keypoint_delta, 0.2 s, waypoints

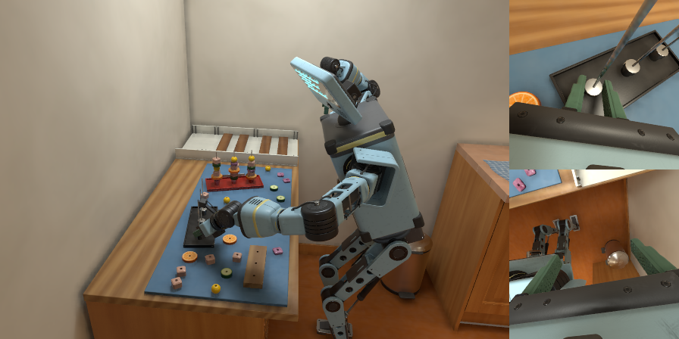R 361 566 1831, 0 100 0, 9 0 100, 110. L -179 832 1153, -58 67 46, 61 -1 79, 26. Base. Camera 1761, 1 45 89, 100 -2 0

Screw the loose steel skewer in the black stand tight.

R500500500 L497500496490500486521500529
